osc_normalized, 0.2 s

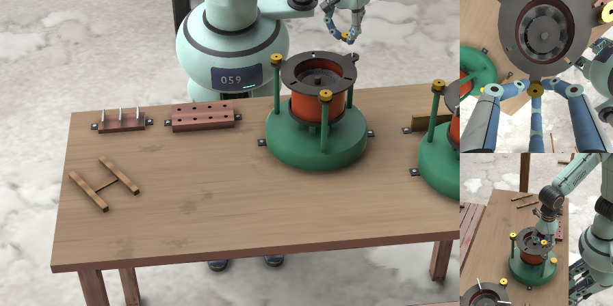R 291 258 285, 0 -1 -100, -98 -20 0, 22, tips 0 -20 146, 16 8 146, -16 9 146. Base. Camera 1838 -93 1289, -75 2 -66, 8 100 -5

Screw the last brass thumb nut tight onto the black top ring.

[-0.065, 0.082, -0.104, -0.009, -0.007, 0.138, 0.90, 0.000, 0.000, 0.000, 0.000, 0.000, 0.000, 0.000, 0.000, 0.000, 0.000, 0.000, 0.000]
